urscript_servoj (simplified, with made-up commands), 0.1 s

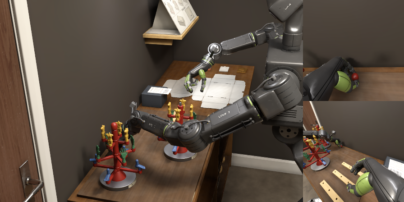R joints 75 86 -92 104 133 -41 -15, 414 -310 164, -19 58 -79, 95 31 0, 34, tips 15 22 124, 23 71 125, 6 72 125, -10 41 66, -22 39 60. L joints 58 13 -66 54 26 -49 81, 689 74 28, 17 -36 -92, -91 -41 -1, 7, tips 15 -32 124, 17 -64 125, 7 -43 71, -10 -40 63, -21 -39 57. Torso joints 448. Base. Camera 82 1457 926, 27 -87 -42, -96 -29 -3
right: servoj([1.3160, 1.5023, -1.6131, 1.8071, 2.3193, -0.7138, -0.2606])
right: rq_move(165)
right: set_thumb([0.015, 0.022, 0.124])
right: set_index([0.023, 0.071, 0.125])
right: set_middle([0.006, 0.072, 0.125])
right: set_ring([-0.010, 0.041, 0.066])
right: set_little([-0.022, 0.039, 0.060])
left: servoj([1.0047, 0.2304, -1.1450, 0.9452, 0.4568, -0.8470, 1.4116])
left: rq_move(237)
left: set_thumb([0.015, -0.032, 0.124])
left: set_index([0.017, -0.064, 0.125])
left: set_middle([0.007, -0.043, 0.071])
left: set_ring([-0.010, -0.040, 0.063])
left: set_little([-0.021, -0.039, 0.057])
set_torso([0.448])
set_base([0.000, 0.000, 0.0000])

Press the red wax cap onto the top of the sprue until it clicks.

right: set_thumb([0.015, 0.023, 0.124])
right: set_little([-0.021, 0.039, 0.060])
left: rq_move(255)
left: set_thumb([0.018, -0.062, 0.110])
left: set_index([0.021, -0.034, 0.111])
left: set_middle([0.007, -0.043, 0.068])
left: set_ring([-0.010, -0.040, 0.060])
left: set_little([-0.020, -0.039, 0.054])
set_base([0.000, 0.000, 0.0001])
